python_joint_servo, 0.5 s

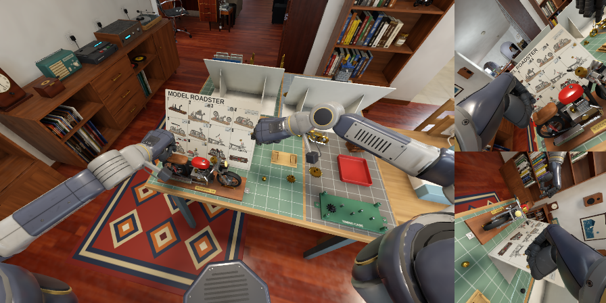R joints 63 79 -94 100 102 -45 -67, 496 -171 224, 42 5 -91, 6 99 9, 0, tips 21 44 80, 17 48 125, 6 43 74, -10 40 67, -22 39 60. L joints 68 64 -100 118 26 -43 39, 494 134 225, 38 -11 -92, -83 41 -39, 0, tips 21 -44 81, 17 -48 125, 6 -43 75, -10 -40 67, -22 -39 60. Torso joints 699. Base. Head -5 52. Camera 97 -18 704, 61 -5 -79, -9 -100 -1
right.servo_j([1.105, 1.387, -1.647, 1.742, 1.785, -0.786, -1.165])
right.gripper.move(0.000)
right.move_thumb(0.021, 0.044, 0.080)
right.move_index(0.017, 0.048, 0.125)
right.move_middle(0.006, 0.043, 0.074)
right.move_ring(-0.010, 0.040, 0.067)
right.move_little(-0.022, 0.039, 0.060)
left.servo_j([1.195, 1.113, -1.752, 2.059, 0.449, -0.756, 0.689])
left.gripper.move(0.000)
left.move_thumb(0.021, -0.044, 0.081)
left.move_index(0.017, -0.048, 0.125)
left.move_middle(0.006, -0.043, 0.075)
left.move_ring(-0.010, -0.040, 0.067)
left.move_little(-0.022, -0.039, 0.060)
torso.move(0.699)
base.move(0.000, 0.000, 0.000)
head.move(-0.093, 0.914)

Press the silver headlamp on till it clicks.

right.move_thumb(0.022, 0.044, 0.080)
left.servo_j([1.238, 1.101, -1.774, 2.058, 0.379, -0.743, 0.671])
left.move_thumb(0.022, -0.044, 0.081)
left.move_little(-0.022, -0.038, 0.060)
